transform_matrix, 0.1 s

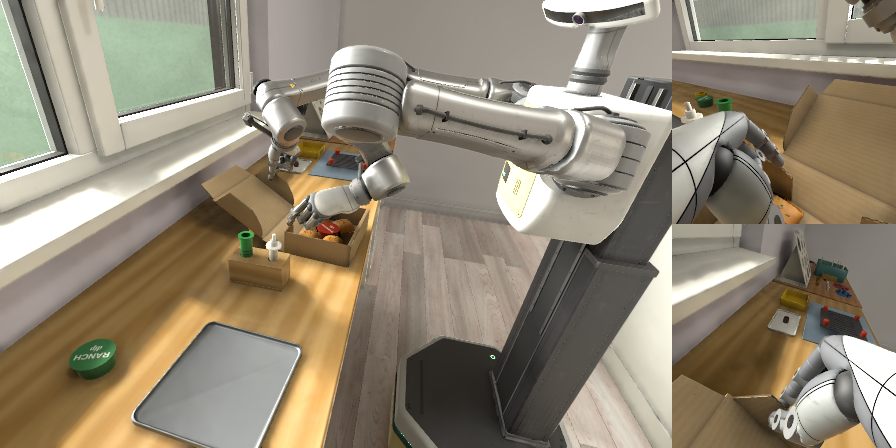R 738 -38 110, 35 -5 -94, -7 -100 3, 0, tips 18 46 133, 18 59 135, 7 48 68, -11 47 60. L 599 99 61, 52 -30 -80, -65 -74 -15, 46, tips 12 -8 134, 16 -94 135, 6 -47 80, -11 -44 72. Base. Camera 400 825 468, 15 -86 -48, -98 -21 7
right matrix: 0.936 -0.070 0.345 0.738 -0.056 -0.997 -0.051 -0.038 0.348 0.028 -0.937 0.110; gripper: 0.000; thumb: 0.018 0.046 0.133; index: 0.018 0.059 0.135; middle: 0.007 0.048 0.068; ring: -0.011 0.047 0.060
left matrix: 0.548 -0.655 0.520 0.599 -0.603 -0.740 -0.297 0.099 0.579 -0.151 -0.801 0.061; gripper: 0.046; thumb: 0.012 -0.008 0.134; index: 0.016 -0.094 0.135; middle: 0.006 -0.047 0.080; ring: -0.011 -0.044 0.072
base: 0.000 0.000 0.000

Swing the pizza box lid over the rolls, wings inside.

right matrix: 0.940 -0.070 0.334 0.702 -0.062 -0.997 -0.035 -0.035 0.336 0.012 -0.942 0.132; thumb: 0.020 0.067 0.123; index: 0.022 0.037 0.124; middle: 0.007 0.048 0.067; ring: -0.011 0.046 0.060
left matrix: 0.551 -0.656 0.516 0.599 -0.601 -0.741 -0.301 0.099 0.580 -0.144 -0.802 0.059; gripper: 0.045; thumb: 0.011 -0.009 0.134; index: 0.015 -0.093 0.136; ring: -0.011 -0.043 0.071
